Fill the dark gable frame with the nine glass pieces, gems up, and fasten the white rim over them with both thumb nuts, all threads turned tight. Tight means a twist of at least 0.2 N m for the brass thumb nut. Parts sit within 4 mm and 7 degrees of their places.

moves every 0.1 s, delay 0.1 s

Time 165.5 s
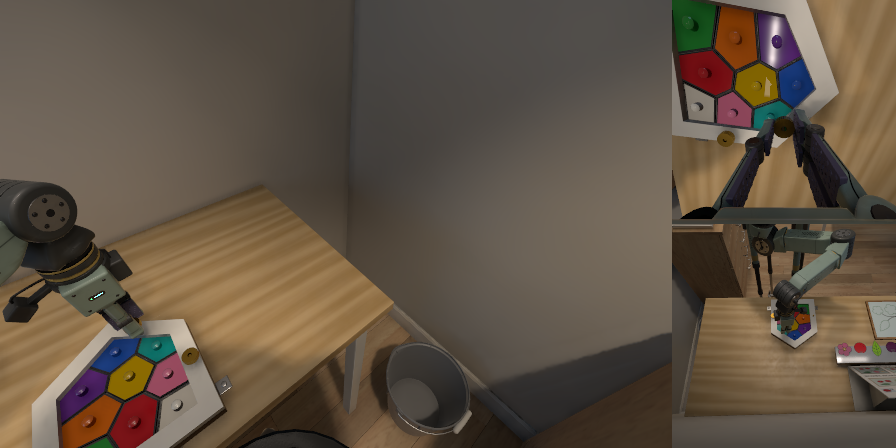C541 R411610309500600501422499563023e410559219

R480500444499470500500
R480500443499472500500
R481501446500475500500
R484505454500480500500
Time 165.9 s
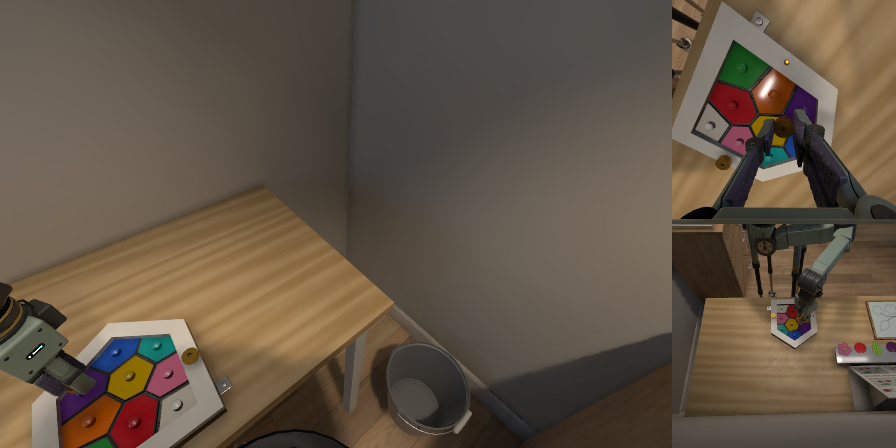C541 R403610286500600500403500525023e420558198

R487509463499484500500
R492512479499491500500
R497513492
R500509499500499500500
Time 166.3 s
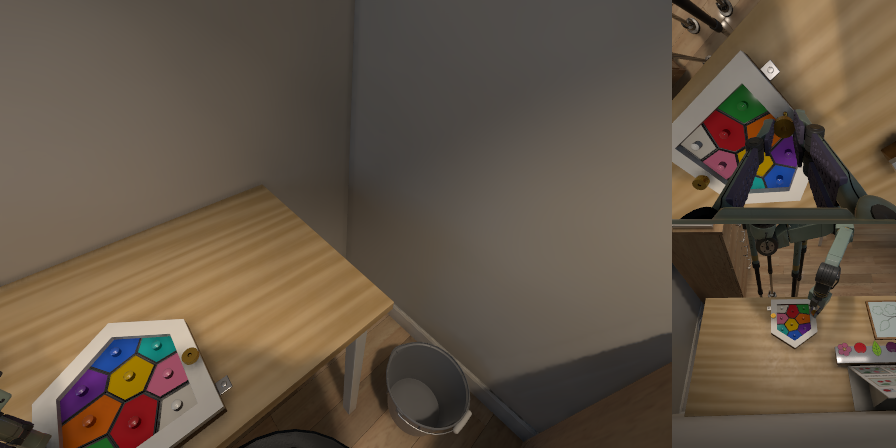C541 R398614271500600500400500501023e429560186

hold
hold
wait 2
R499501500500503500500
R499503500500504500500
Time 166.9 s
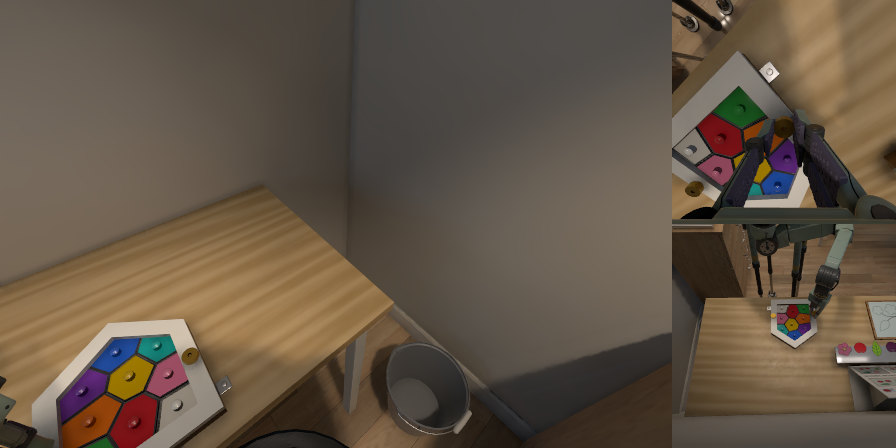C541 R398616271500600500400500501023e429561186

R499504500500503500500e498506501
R500504501
R500505501
R501506500
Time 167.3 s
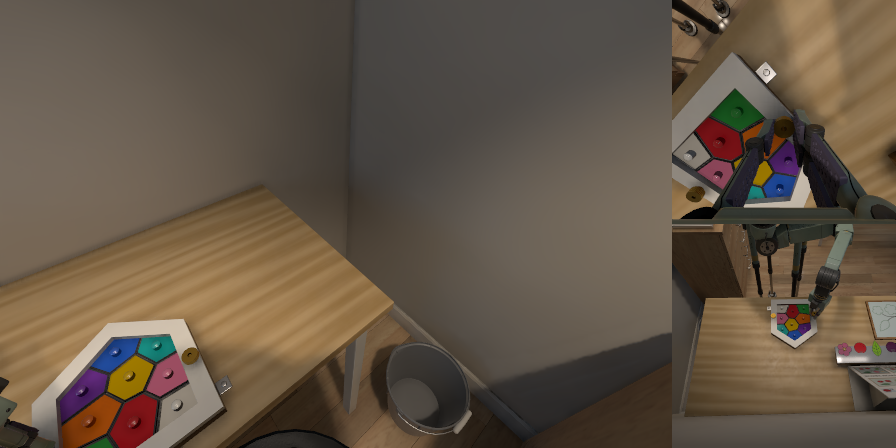C541 R398617271500600500400500505023e428563186

R500506500
R500504500
R500502500
hold
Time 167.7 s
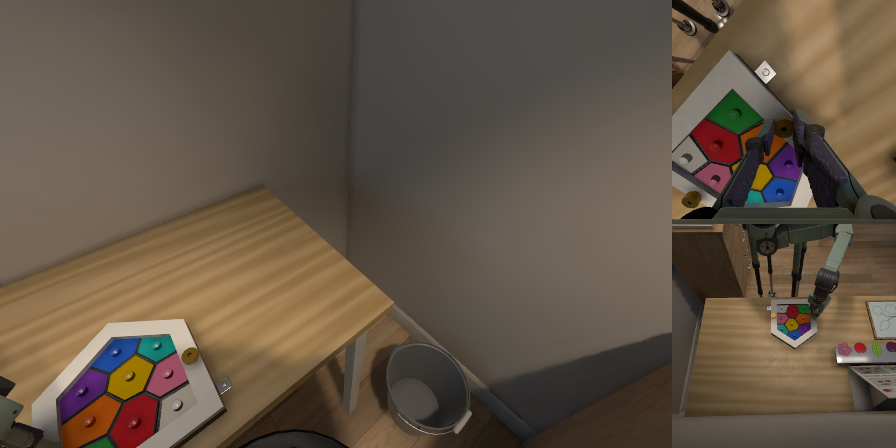C541 R398619271500600500400500504023e428563186

hold
R500501500500525500500
R500501500500550500500
R500501500500561500500
R500501500500562500500e496515502
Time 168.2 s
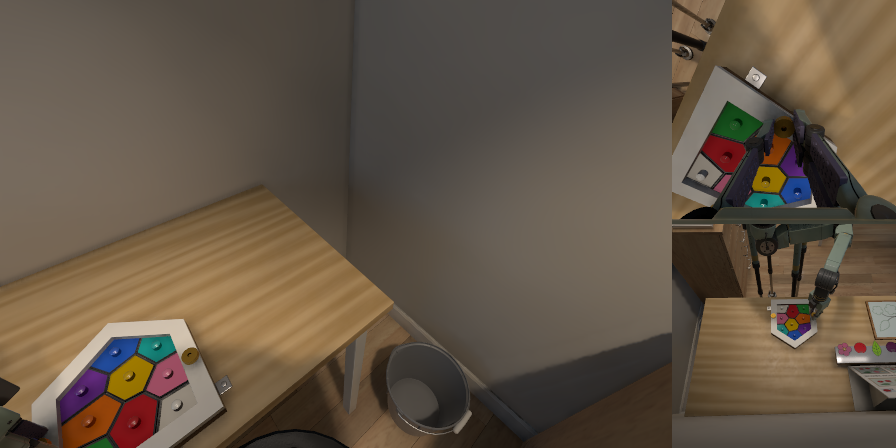C541 R398619271500600500407500537023e427565186

R500501500500562500500
R499501500500563500500
R499501500500561500500
R499501500500562500500e500497501
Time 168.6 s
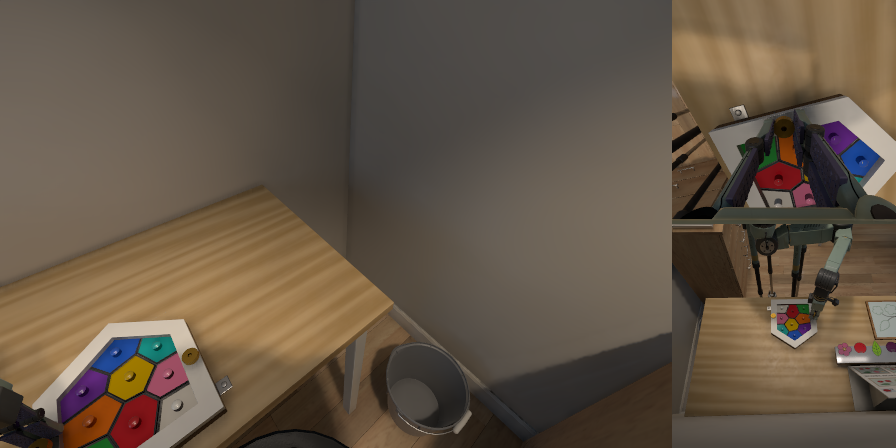C541 R398620271500600500470500595023e426571186

R499501500500562500500
R499501500500562500500
R499501500500562500500
R499501501500563500500e500497500
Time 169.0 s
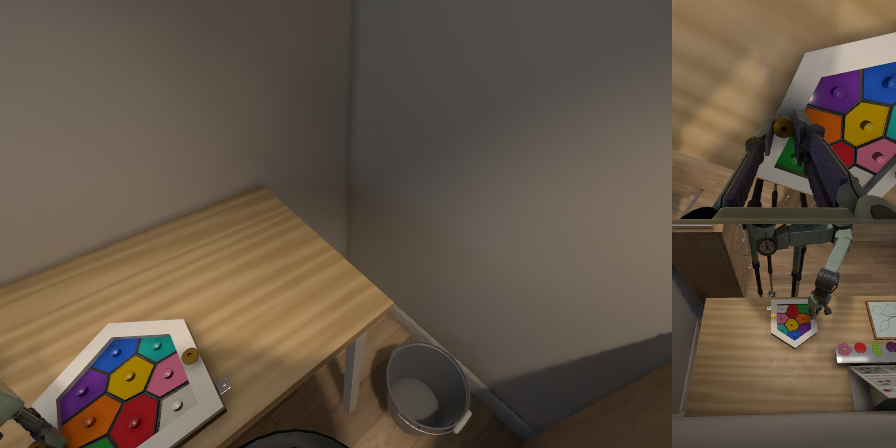C541 R398620271500600500555500584023e426572186

R499500501500562500500e502490498
R499500501501562500500
R499500501501561500500
R499500501500562500500e499504500
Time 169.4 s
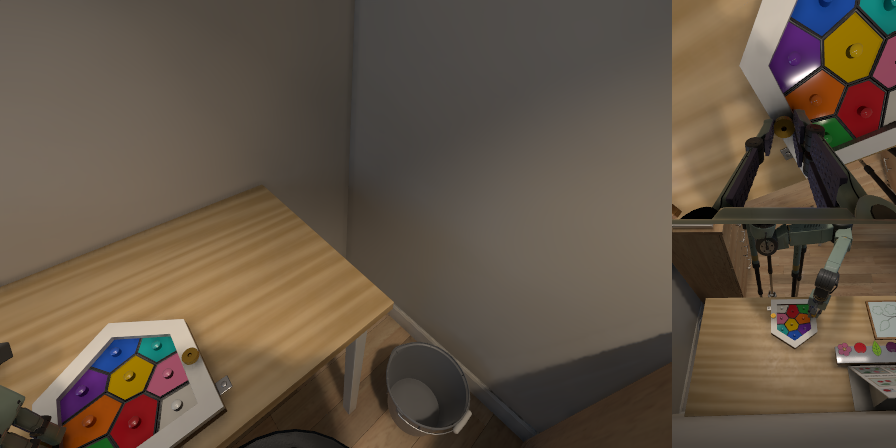C541 R398620271500600500599500510023e426571186

R499500501500562500500e501493499
R499500501501563500500
R500500501501563500500
R500500501500563500500
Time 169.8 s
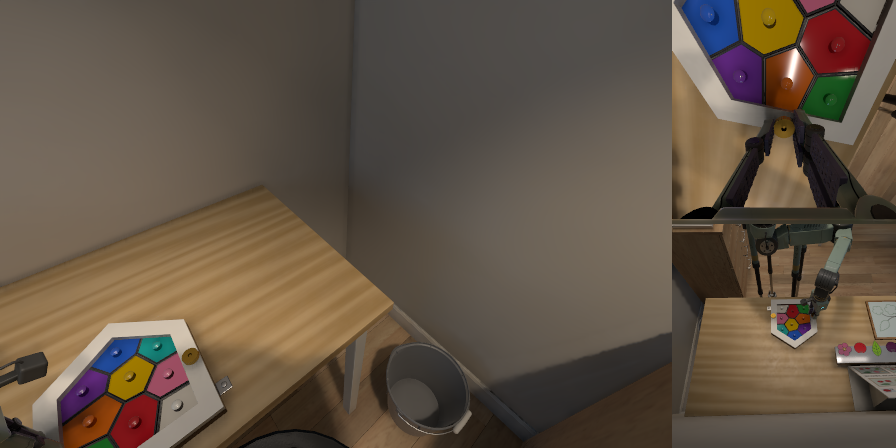C541 R398620271500600500571500430023e426571186

R500500501500562500500e501493500
R500500501500561500500
R500500501500562500500e500499500
R500500501500562500500
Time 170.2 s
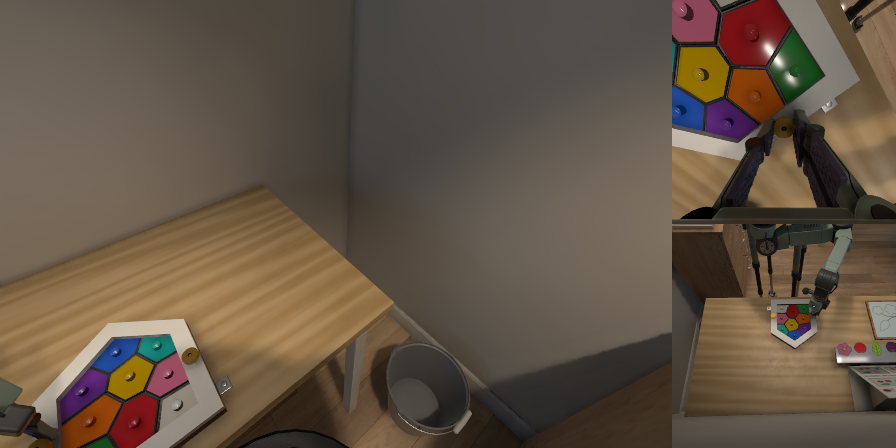C541 R398620271500600500490500400023e426570186

R500500501500563500500
R500500501500559500500
R500500501500537500500
R500500500500515500500
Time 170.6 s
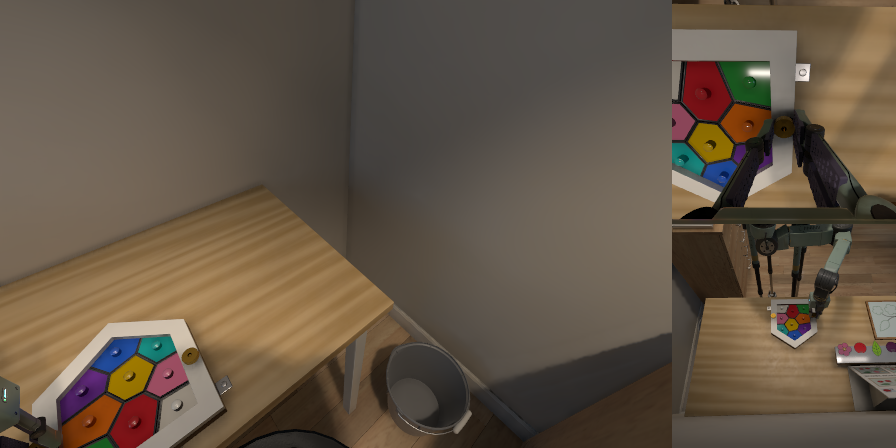C541 R398620271500600500417500444023e426574187

hold
hold
R500500501500499500510
R500500501500499500507
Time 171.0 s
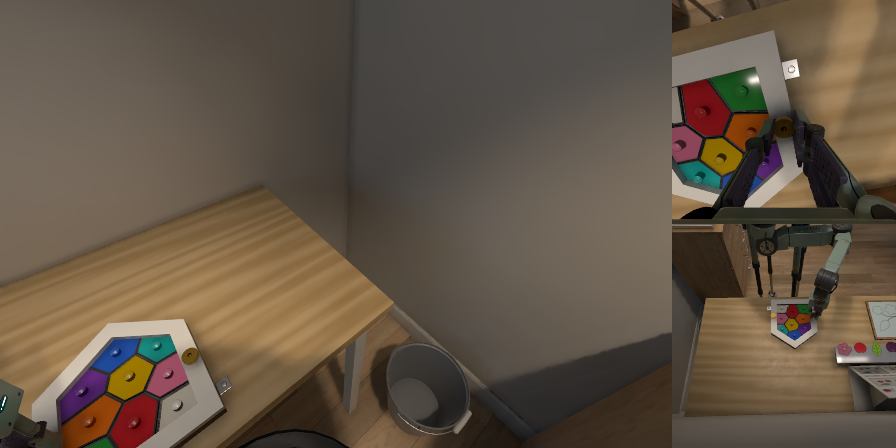C541 R398620271500600500410500455023e425575187

hold
hold
R500500500500496500500
R500500500500476500500
